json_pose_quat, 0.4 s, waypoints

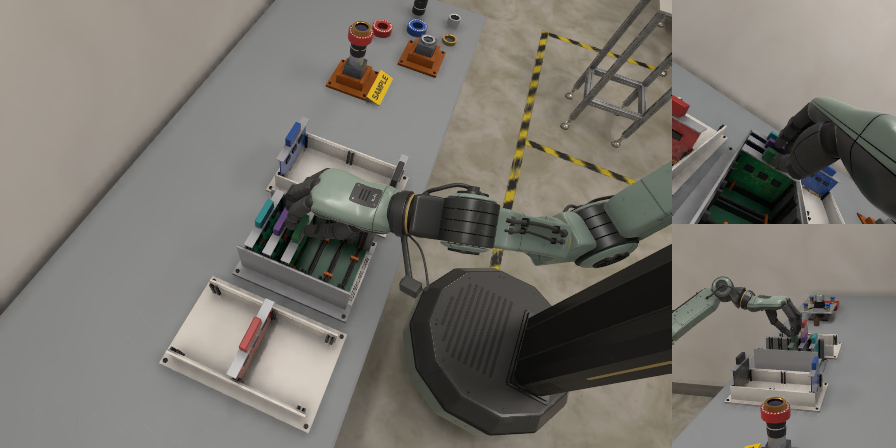R 613 307 134, 50 6 -87, 86 6 50, 13, tips 20 41 149, 28 72 151, 6 73 151, -16 63 145. Camera 470 584 698, 15 -47 -87, -89 -46 9
{"arm": {"position": [0.613, 0.307, 0.134], "rotation": [0.166, 0.656, 0.709, 0.198], "gripper": 0.013, "thumb": [0.020, 0.041, 0.149], "index": [0.028, 0.072, 0.151], "middle": [0.006, 0.073, 0.151], "ring": [-0.016, 0.063, 0.145]}}

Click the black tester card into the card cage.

{"arm": {"position": [0.586, 0.251, 0.155], "rotation": [0.164, 0.658, 0.708, 0.197], "gripper": 0.035, "thumb": [0.020, 0.030, 0.149], "index": [0.027, 0.083, 0.150], "middle": [0.006, 0.083, 0.150], "ring": [-0.016, 0.078, 0.145]}}
